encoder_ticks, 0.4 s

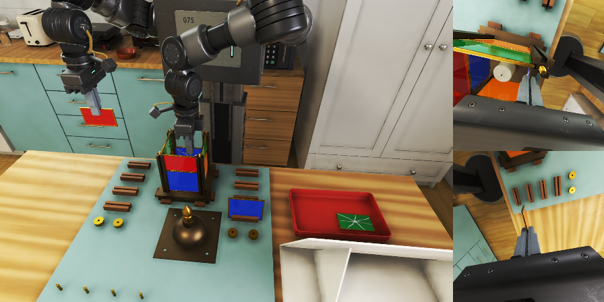R joints 129 32 -118 119 -69 26 79, 459 -232 247, 0 0 -100, 100 9 0, 2. L joints 109 -3 -112 112 -62 10 118, 406 0 110, 0 0 -100, -100 -9 0, 2. Torso joints 779. Base. Camera 1005 224 610, -77 -14 -63, -19 98 1
3521,2412,703,3407,1265,2343,2945,2,3287,2018,778,3319,1338,2157,3396,2,779,0,0,2048

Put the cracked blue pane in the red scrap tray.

3522,2412,703,3407,1265,2343,2945,0,3348,2038,829,3332,1313,2227,3402,0,779,0,0,2048
